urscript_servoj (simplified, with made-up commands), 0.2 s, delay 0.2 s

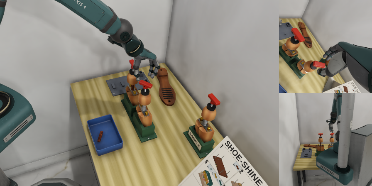R joints 41 21 113 13 -14, 470 -343 1091, -14 -7 -99, 87 -49 -9, 44, tips 15 17 124, 21 76 125, 4 76 126. Torso joints 743. Base. Camera -187 -633 1687, 65 31 -69, 46 -89 4
servoj([0.7099, 0.3734, 1.9686, 0.2279, -0.2406])
rq_move(138)
set_thumb([0.015, 0.017, 0.124])
set_index([0.021, 0.076, 0.125])
set_middle([0.004, 0.076, 0.126])
set_torso([0.743])
set_base([0.000, 0.000, 0.0000])

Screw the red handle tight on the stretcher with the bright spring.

servoj([0.6773, 0.3771, 2.1789, -0.2397, -0.8055])
rq_move(137)
set_base([0.000, 0.000, 0.0001])
